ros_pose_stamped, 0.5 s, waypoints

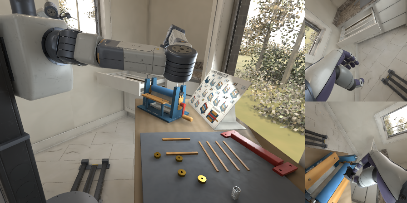R 540 -319 1113, 39 -3 -92, 10 99 1, 3, tips 15 32 125, 16 57 126, 7 45 63, -10 43 56, -22 42 51. L 471 350 1219, 0 1 -100, -98 -20 0, 42, tips 15 -18 125, 21 -75 125, 4 -76 125, -12 -76 122, -27 -78 109. Base. Camera -301 -707 1258, 83 43 -35, 47 -88 4
right_pose: {position: {x: 0.5404, y: -0.3186, z: 1.1130}, orientation: {x: 0.050, y: 0.979, z: -0.007, w: 0.198}}
right_gripper: {position: 0.0034}
right_thumb: {thumb_x: 0.0148, thumb_y: 0.0325, thumb_z: 0.1248}
right_index: {index_x: 0.0158, index_y: 0.0567, index_z: 0.1261}
right_middle: {middle_x: 0.0067, middle_y: 0.0450, middle_z: 0.0628}
right_ring: {ring_x: -0.0098, ring_y: 0.0426, ring_z: 0.0560}
right_little: {little_x: -0.0221, little_y: 0.0420, little_z: 0.0508}
left_pose: {position: {x: 0.4713, y: 0.3500, z: 1.2191}, orientation: {x: -0.775, y: 0.632, z: 0.003, w: 0.001}}
left_gripper: {position: 0.0421}
left_thumb: {thumb_x: 0.0152, thumb_y: -0.0184, thumb_z: 0.1246}
left_index: {index_x: 0.0211, index_y: -0.0752, index_z: 0.1252}
left_middle: {middle_x: 0.0042, middle_y: -0.0758, middle_z: 0.1253}
left_ring: {ring_x: -0.0124, ring_y: -0.0759, ring_z: 0.1217}
left_little: {little_x: -0.0274, little_y: -0.0780, little_z: 0.1088}
base: {forward: 0.0000, left: 0.0000, turn_left: 0.000}

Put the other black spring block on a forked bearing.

right_pose: {position: {x: 0.6279, y: -0.2115, z: 1.1004}, orientation: {x: 0.153, y: 0.968, z: -0.030, w: 0.198}}
right_gripper: {position: 0.0000}
right_thumb: {thumb_x: 0.0159, thumb_y: 0.0466, thumb_z: 0.1203}
right_index: {index_x: 0.0180, index_y: 0.0428, index_z: 0.1209}
right_middle: {middle_x: 0.0067, middle_y: 0.0450, middle_z: 0.0627}
right_ring: {ring_x: -0.0099, ring_y: 0.0427, ring_z: 0.0559}
right_little: {little_x: -0.0218, little_y: 0.0421, little_z: 0.0507}
left_pose: {position: {x: 0.4713, y: 0.3501, z: 1.2193}, orientation: {x: -0.775, y: 0.632, z: 0.002, w: 0.001}}
left_gripper: {position: 0.0423}
left_thumb: {thumb_x: 0.0156, thumb_y: -0.0176, thumb_z: 0.1242}
left_index: {index_x: 0.0208, index_y: -0.0746, index_z: 0.1258}
left_ring: {ring_x: -0.0124, ring_y: -0.0757, ring_z: 0.1217}
